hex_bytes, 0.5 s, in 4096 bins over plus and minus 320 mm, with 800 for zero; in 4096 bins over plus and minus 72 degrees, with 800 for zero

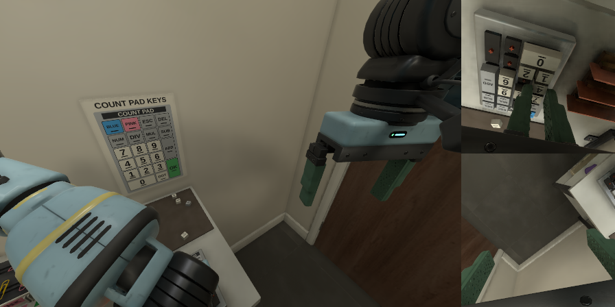R 174 168 176, 0 100 0, -100 0 -9, 110. L -103 429 142, -22 92 31, -81 0 -58, 15. Base. Camera 473, 0 49 87, 100 0 0

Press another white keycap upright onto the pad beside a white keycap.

8008008008008008000007FA7FF7F3800800800BA6800800800
